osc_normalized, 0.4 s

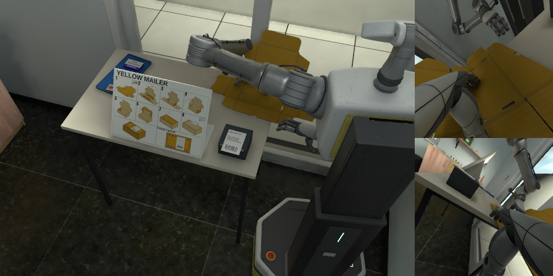R 242 161 773, 14 27 -95, 42 85 30, 104, tips 6 -39 115, 25 142 111, 6 142 112, -11 143 108. L 521 371 795, 10 -1 -99, 22 97 1, 104, tips 7 25 126, 25 -132 122, 7 -130 121, -11 -130 121. Base. Camera -788 406 2090, 61 8 -79, 12 -99 -1

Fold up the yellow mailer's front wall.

[0.053, 0.157, -0.387, 0.319, -0.139, 0.138, -1.00, 0.000, 0.000, 0.000, 0.000, 0.000, 0.000, 0.000, 0.000, 0.000, 0.000, 0.000, 0.000, 0.000, 0.000, 0.000, 0.000, 0.000, 0.000, -1.00, 0.001, -0.001, -0.001, 0.000, 0.000, 0.000, 0.000, 0.000, 0.000, 0.000, 0.000, 0.000, 0.000, 0.000, 0.000]
